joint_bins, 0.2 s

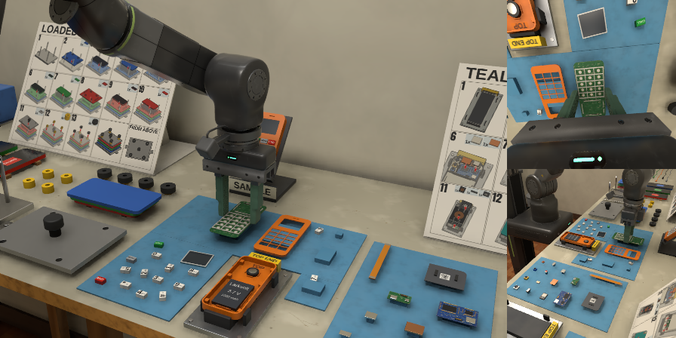R joints 15 40 78 0 62 -12, 558 -197 32, 0 0 -100, 4 100 0, 49. Torso joints 380. Camera -156 -530 454, 84 36 -40, 40 -92 1

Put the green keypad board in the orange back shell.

135 120 137 128 127 121 99 128
